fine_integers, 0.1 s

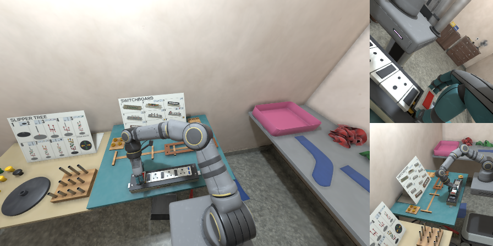R 309 305 87, 0 0 -100, -100 0 0, 42, tips 13 14 104, 18 68 105, 4 68 105. Base. Head -10 44. Camera 21 145 695, 71 -13 -69, -17 -98 0
30927,30499,8738,22253,-22159,35,4174,1309,1389,10431,1784,6799,10514,379,6847,10514,0,0,0,-1735,7664

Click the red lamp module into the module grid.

30968,30389,8175,22264,-22170,-142,2679,1415,3189,10058,1756,5573,10340,379,6128,10326,0,-6,0,-1727,7667
